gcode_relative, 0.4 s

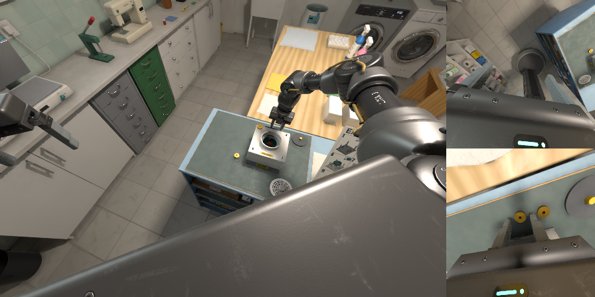R 548 -493 52, 0 0 -100, -71 -70 0, 40. L 411 280 453, 0 0 -100, 0 -100 0, 110. Base. Head -20 58. Camera 115 -24 743, 50 -18 -85, -34 -94 0

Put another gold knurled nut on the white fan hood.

T1 G91 G1 X-0.3 Y-0.8 Z-5.1
